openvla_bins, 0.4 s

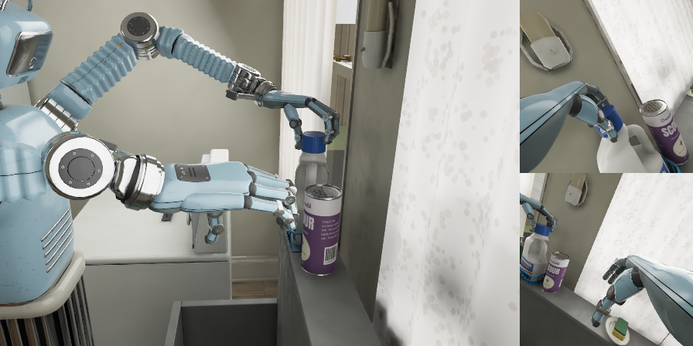R -21 72 587, 15 76 63, 94 -30 14, 86, tips 17 38 127, 25 141 127, 6 141 128, -11 141 122, -28 144 106. L 120 -76 961, 18 98 3, -85 14 50, 54, tips 16 -57 128, 25 -127 127, 6 -128 127, -11 -122 122, -28 -125 106. Camera 518, 1 -94 -35

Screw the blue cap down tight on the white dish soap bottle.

128 128 128 128 128 128 204 128 128 128 128 128 128 128 128 128 128 128 128 128 128 128 128 128 129 128 183 150 93 128 128 128 128 128 128 128 128 128 128 128 128 128 128 128
